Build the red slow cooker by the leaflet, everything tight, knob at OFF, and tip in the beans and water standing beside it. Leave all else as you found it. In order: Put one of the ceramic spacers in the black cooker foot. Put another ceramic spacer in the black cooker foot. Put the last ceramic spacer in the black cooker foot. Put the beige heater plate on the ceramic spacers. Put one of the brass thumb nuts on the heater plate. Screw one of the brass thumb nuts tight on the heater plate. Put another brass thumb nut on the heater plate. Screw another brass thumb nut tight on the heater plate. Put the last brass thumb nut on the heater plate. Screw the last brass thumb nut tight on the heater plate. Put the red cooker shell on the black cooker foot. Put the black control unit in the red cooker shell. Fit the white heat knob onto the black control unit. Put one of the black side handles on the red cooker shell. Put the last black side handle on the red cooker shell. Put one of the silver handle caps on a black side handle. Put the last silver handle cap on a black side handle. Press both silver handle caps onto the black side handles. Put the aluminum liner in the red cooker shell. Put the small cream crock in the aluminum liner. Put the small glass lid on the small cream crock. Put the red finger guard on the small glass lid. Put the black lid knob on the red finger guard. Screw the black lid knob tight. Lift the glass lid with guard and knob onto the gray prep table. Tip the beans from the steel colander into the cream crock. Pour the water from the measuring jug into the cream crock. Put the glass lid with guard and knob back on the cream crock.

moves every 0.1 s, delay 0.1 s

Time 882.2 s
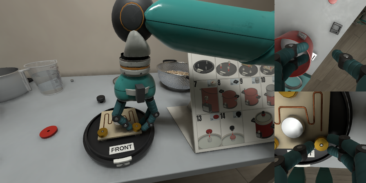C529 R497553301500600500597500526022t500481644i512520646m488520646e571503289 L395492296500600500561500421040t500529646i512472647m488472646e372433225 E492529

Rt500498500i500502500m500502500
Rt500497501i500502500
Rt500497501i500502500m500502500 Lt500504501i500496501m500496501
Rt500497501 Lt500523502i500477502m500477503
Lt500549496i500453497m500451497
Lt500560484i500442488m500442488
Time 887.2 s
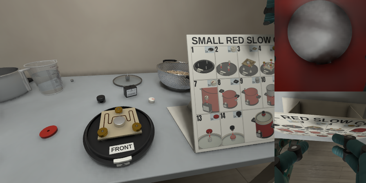C529 R578492322500600500596500527040t500471645i512528646m488528646e624452265 L349540303500600500600500494126t500588637i512413639m488414639e371454237 E492529

Lt500515487i500484489m500486490
Lt500518485i500483486m500484487
Lt500521483i500480484m500482485
Lt500523481i500478482m500479483
Lt500526478i500476479m500477481
Lt500528476i500474477m500476479
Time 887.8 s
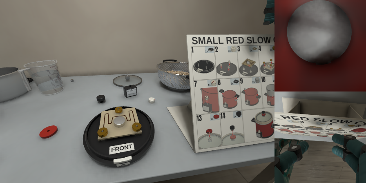C529 R578492322500600500596500527040t500471645i512528646m488528646e624452265 L350540303500600500600500494126t500587635i512411638m488410638e371454237 E492529

Lt500531473i500472474m500474476
Lt500533469i500470470m500472472
Lt500535465i500469467m500470469
Lt500537462i500467465m500469467
Lt500538460i500466462m500467464
Lt500539459i500465459m500466461
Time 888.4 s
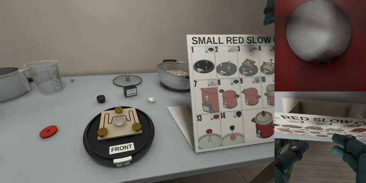C529 R578492322500600500596500527040t500471645i512528646m488528646e624452265 L350540303501600500600499494126t500586635i512411639m488410639e371454238 E492529

Lt500539459
Lt500539459i500465460
Lt500539459
Lt500539459m500466462
Lt500539459i500465461
Lt500539459i500466461m500467462
Lt500539459m500467463
Lt500539459i500466462m500467463
Lt500539459i500466462m500467463
Lt500539459m500468464
Lt500539459i500467463m500468464
Lt500539459i500467463m500468464
Lt500539459m500468465
Lt500538459i500467464m500469465
Lt500538459i500467464m500469465
Lt500538459i500468464m500469466
Lt500538459i500468464m500469466
Lt500538459i500468465m500470466
Lt500538459i500468465m500470467
Lt500538459i500468465m500470467
Lt500538459i500469466m500471468
Lt500538459i500469466m500471468
Lt500538460i500469467m500472469
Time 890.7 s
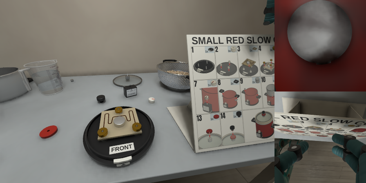C529 R578492322500600500596500527040t500471645i512528646m488528646e624452265 L349540303499600500600501494126t500588635i512412640m488411640e371454237 E492529

Lt500538459i500470467m500472469
Lt500537460i500470468m500473470
Lt500537460i500471468m500474471
Lt500537460i500471468m500474471
Lt500537460i500471469m500475472
Lt500537460i500472470m500476473
Lt500537460i500473470m500476473
Lt500537460i500474471m500476473
Lt500537460i500475472m500476474
L501500500t500536461i500475473m500474472
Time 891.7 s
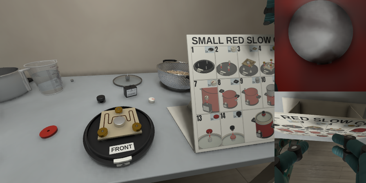C529 R578492322500600500596500527040t500471645i512528646m488528646e624452265 L349540303498600500600502494126t500589633i512414642m488413641e371453237 E492529

Lt500536461i500475473m500474471
Lt500536461i500475474m500474471
Lt500536461i500476474m500474471
Lt500536461i500476474m500474471
Lt500536461i500476474m500474471
Lt500536461i500476474m500474471
Lt500536461i500476474m500474471
Lt500536461i500476474m500474471
Lt500536461i500476474m500474471
Lt500536461i500476474m500474471
Lt500536461i500476474m500474471
Lt500536461i500476474m500474471
Lt500536461i500476474m500474471
Lt500536461i500476474m500474471
Lt500536461i500476474m500474471
Lt500536461i500476474m500474471
Lt500536461i500476474m500474471
Lt500536461i500476474m500474471
Lt500536461i500476474m500474471
Lt500536461i500476474m500474471
Lt500536461i500476474m500474471
Lt500536461i500476474m500474471
Lt500536461i500476474m500474471
Lt500536461i500476474m500474471
Lt500536461i500476474m500474471
L501497500t500536461i500476474m500474471
L501489500t500536461i500476474m500474471e501494500
L503480500t500535461i500475474m500473471
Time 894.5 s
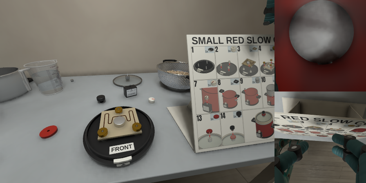C529 R578492322500600500596500527040t500471645i512528646m488528646e624452265 L350539303499600500600501494126t500590633i512415643m488414642e371453237 E492529

L508473500t500535462i500474473m500472470
L519476499t500534462i500474473m500472470
L532482500t500534462i500474473m500472470
L542490501499500500500t500534462i500474473m500472470
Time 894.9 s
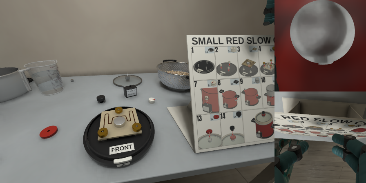C529 R578492322500600500596500527040t500471645i512528646m488528646e624452265 L355530303500600500600500494126t500591632i512416643m488415643e371448235 E492529

L546493501t500534462i500474473m500472470
L547494501500499500500t500534463i500474473m500472470
L548495501500499500500t500534463i500473473m500472470e505490504
L549496501t500534463i500473473m500472470e507490508
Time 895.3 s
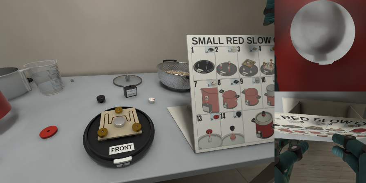C529 R578492322500600500596500527040t500471645i512528646m488528646e624452265 L375528304499600500600501495126t500591632i512416643m488415643e372445234 E492529

L548495501t500534463i500473473m500472470e508492511
L548495500t500534463i500474473m500472470e508493511
L548495501500499500500t500534463i500473473m500472470
L549496501t500534463i500473473m500472470
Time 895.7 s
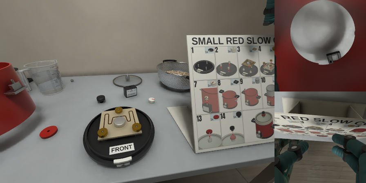C529 R578492322500600500596500527040t500471645i512528646m488528646e624452265 L396527305499600500600501496126t500591632i512416643m488415643e375441238 E492529

L548495501t500534463i500473473m500472470
L548495500t500534463i500474473m500472470
L548495500499500500500t500534463i500474473m500472470e518491520
L547495501t500534463i500473473m500472470
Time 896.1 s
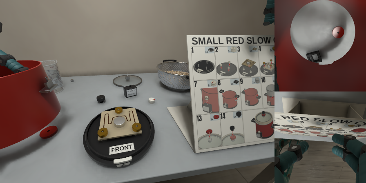C529 R578492322500600500596500527040t500471645i512528646m488528646e624452265 L417525305499600500600501497126t500591632i512416643m488415643e380439245 E492529

L548495501t500534463i500473473m500472470
L548496501500499500500t500534463i500473473m500472470
L547495501t500534463i500473473m500472470
L548495501t500534463i500474473m500472470e528494522
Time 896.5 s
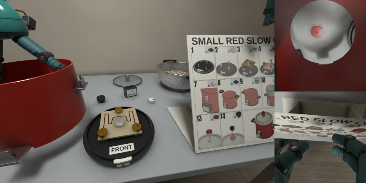C529 R578492322500600500596500527040t500471645i512528646m488528646e624452265 L437524306498600500600502498126t500591632i512416643m488415643e390436255 E492529

L548495501t500534463i500473473m500472470e530494521
L548495501500500500500t500534463i500473473m500472470e533495521
L548495501t500534463i500473473m500472470
L547497501t500534463i500473473m500472470
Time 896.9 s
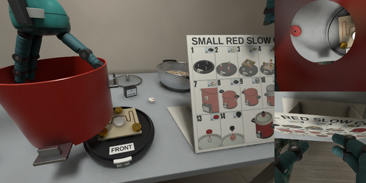C529 R578492322500600500596500527040t500471645i512528646m488528646e624452265 L461522307498600500600502498126t500591632i512416643m488415643e406434267 E492529

L546498501500499500500t500534463i500473473m500472470
L543500501t500534463i500473473m500472470
L538502501t500534463i500473473m500472470
L529505501t500534463i500473473m500472470e525503509
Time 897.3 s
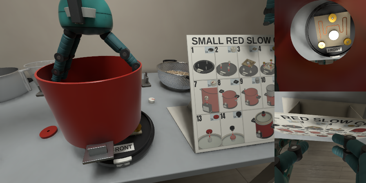C529 R578492322500600500596500527040t500471645i512528646m488528646e624452265 L479523307497600500600503499126t500591632i512416643m488415643e421435273 E492529

L517509500t500534463i500473473m500472470e516503506
L507509500t500534463i500473473m500472470
L501505500t500534463i500473473m500472470
Lt500534463i500473473m500472470
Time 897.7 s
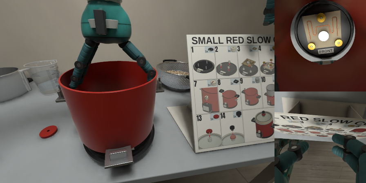C529 R578492322500600500596500527040t500471645i512528646m488528646e624452265 L484526308498600500600502499126t500591632i512416643m488415643e425437275 E492529

R500500499 Lt500534463i500473473m500472470
Lt500534463i500473473m500472470
Lt500534463i500473473m500472470
Lt500534463i500473473m500472470
Lt500534463i500473473m500472470
Lt500534463i500473473m500472470
Lt500534463i500473473m500472470
Lt500534463i500473473m500472470
Lt500534463i500473473m500472470
Lt500534463i500473473m500472470
R500500500 Lt500534463i500473473m500472470
Lt500534463i500473473m500472470
Lt500534463i500473473m500472470
Lt500534463i500473473m500472470
Lt500534463i500473473m500472470
Lt500534463i500473473m500472470
Lt500534463i500473473m500472470
Lt500534463i500473473m500472470
L501502500t500534463i500473473m500472470
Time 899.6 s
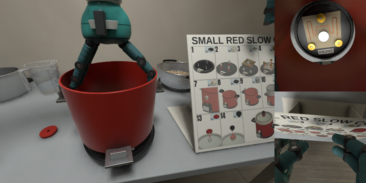C529 R578492322500600500596500527040t500471645i512528646m488528646e624452265 L484526308498600500600502499126t500591632i512416643m488415643e425437275 E492529

L502507500t500534463i500473473m500472470
L503510500t500534463i500473473m500472470
L503510500500499500500t500534463i500473473m500472470
L502507500t500534463i500473473m500472470
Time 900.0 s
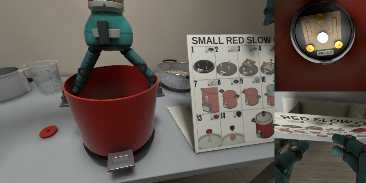C529 R578492322500600500596500527040t500471645i512528646m488528646e624452265 L485530308498600500600502500126t500591632i512416643m488415643e426439277 E492529

L501505500t500534463i500473473m500472470
L501504500t500534463i500473473m500472470
L500504500t500534463i500473473m500472470
L500504500t500534463i500473473m500472470
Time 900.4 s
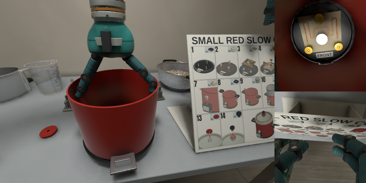C529 R578492322500600500596500527040t500471645i512528646m488528646e624452265 L485533308498600500600502500126t500591632i512416643m488415643e427440277 E492529

L500504499t500534463i500473473m500472470
L500503499t500534463i500473473m500472470
Lt500534463i500473473m500472470
L500499500t500534463i500473473m500472470
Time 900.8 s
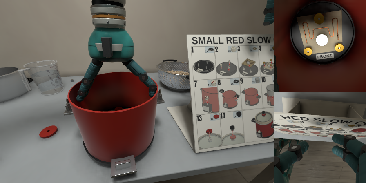C529 R578492322500600500596500527040t500471645i512528646m488528646e624452265 L485535308498600500600502500126t500591632i512416643m488415643e427442278 E492529

Lt500534463i500473473m500472470
Lt500534463i500474473m500472470
Lt500519487i500496493m500497494
Lt500500503i500501498m500502498
Lt500494506i500501499m500502499
Lt500487508
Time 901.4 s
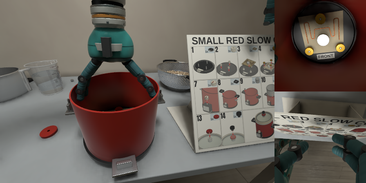C529 R578492322500600500596500527040t500471645i512528646m488528646e624452265 L485534308497600500600503500126t500594634i512419642m488418642e428442278 E492529

Lt500479511i500509504m500509504
Lt500471512i500519507m500519507
Lt500498501i500503501m500500501
Lt500508497i500494498
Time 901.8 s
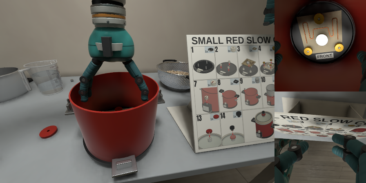C529 R578492322500600500596500527040t500471645i512528646m488528646e624452265 L485534308498600500600502500122t500569647i512429647m488429646e427442278 E492529

Lt500513495m500490496
Lm500496498
Li500498499
hold
hold
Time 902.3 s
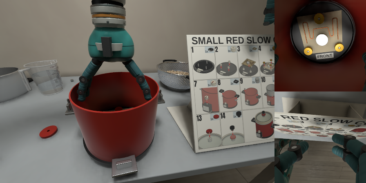C529 R578492322500600500596500527040t500471645i512528646m488528646e624452265 L485534308498600500600502500126t500582642i512420643m488420643e427442278 E492529

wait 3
L500491500
L500482500
L500471500
L500463500
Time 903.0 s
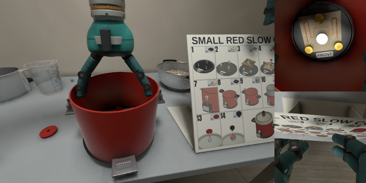C529 R578492322500600500596500527040t500471645i512528646m488528646e624452265 L485529308498600500600502500126t500582642i512420643m488420643e426438276 E492529

L500455500
L501453500e499476489
L500452500e500475488
L500453500
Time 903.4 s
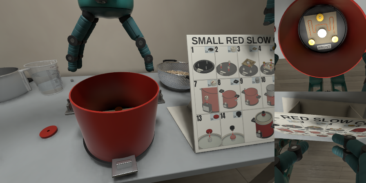C529 R578492322500600500596500527040t500471645i512528646m488528646e624452265 L485510308498600500600502500126t500582642i512420643m488420643e425428271 E492529

L500458500
L501462501t500493503i500505502m500504502
L501471500t500485504i500512504m500512504
L500480500t500487503
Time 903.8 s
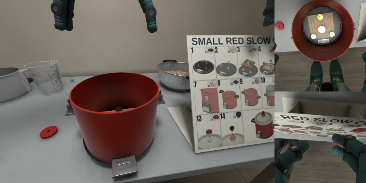C529 R578492322500600500596500527040t500471645i512528646m488528646e624452265 L485493308498600500600502500126t500578643i512422644m488422644e424422268 E492529

L500490500t500493501i500510502m500509502
Lt500500501i500513500m500513500
Lt500501500i500511500m500512500
Lt500494500i500511500m500511500
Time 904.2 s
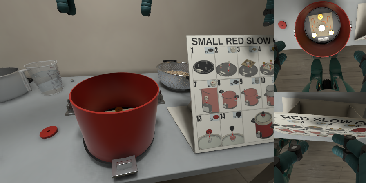C529 R578492322500600500596500527040t500471645i512528646m488528646e624452265 L485489308498600500600502500116t500568646i512436647m488435647e424421267 E492529

Lt500491500i500511500m500511500
Lt500490500i500511500m500511500
Lt500491500i500504500m500504500 B501499500
Lt500491499i500504500m500504500 B503495500
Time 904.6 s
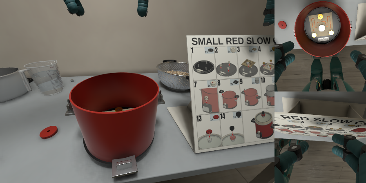C529 R578492322500600500596500527040t500471645i512528646m488528646e624452265 L485489308498600500600502500094t500560646i512450647m488449647e424421267 E492529

Lt500491499m500503500 B506489500
Lt500497500i500502500m500502500 B509482500
Lt500492501i500510500m500510500 B512477500
Lt500497500i500501500m500501500 B514473500
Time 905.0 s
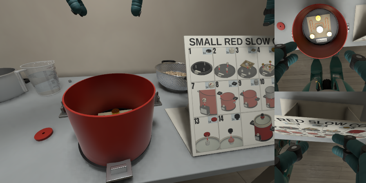C529 R578492322500600500596500527040t500471645i512528646m488528646e625452266 L485489308498600500600502500080t500551646i512453647m488453647e426421268 E492529

Lt500495500i500504500m500504500 B516469500
Lt500500499i500496500m500496500 B517466500
B518465500
B519464500
